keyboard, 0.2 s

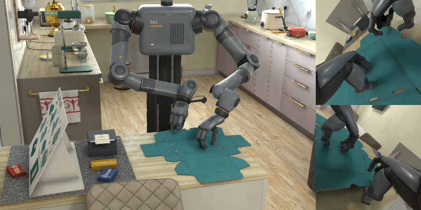R 96 770 1777, -18 97 -18, -34 -24 -91, 28, tips 17 16 107, 27 77 109, 6 44 75, -13 40 67. L 220 786 1673, 2 100 -7, 91 1 40, 37, tips 17 -20 123, 26 -73 125, 6 -73 124, -15 -73 121. Base. Camera 1686, 0 34 94, 100 0 0

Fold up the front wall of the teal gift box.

R> x2 L> z6 thumb -1 0 0 index 0 -1 -1
